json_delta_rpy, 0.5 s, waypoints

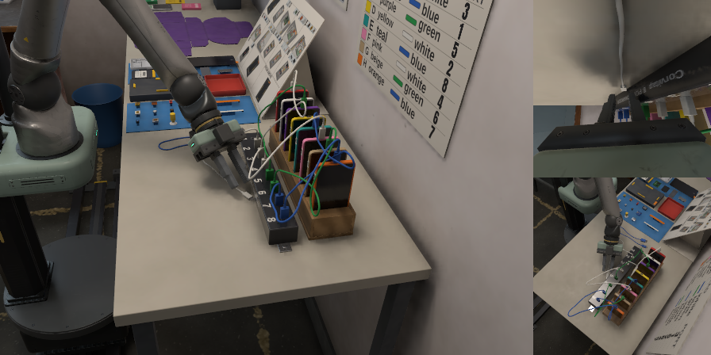R 478 -361 35, 37 -67 -65, 87 48 0, 23. Base. Camera 335 -1148 621, 20 78 -59, 97 -22 4

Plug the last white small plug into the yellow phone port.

{"arm": {"position": {"x": 1.0, "y": -2.6, "z": -19.1}, "rotation": {"roll": 0.0, "pitch": 0.0, "yaw": 0.6}}, "base": {"forward": 0.0, "left": -0.6, "turn_left": 0.0}}
